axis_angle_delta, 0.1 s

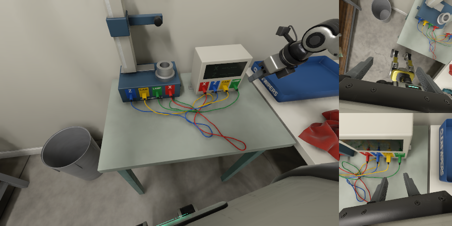R 430 -473 174, 45 4 -89, 10 -100 0, 40. L 357 189 607, 0 0 -100, 0 -100 0, 110. Base. Head -18 52. Camera 111 -23 518, 59 -19 -79, -31 -95 0

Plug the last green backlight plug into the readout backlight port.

right position: -1.7 0.4 2.2; rotation: 0.04 -0.27 0.96 4.2
left position: 0.0 0.0 0.0
base: 0.0 0.0 0.0
head: 0.2 -0.1
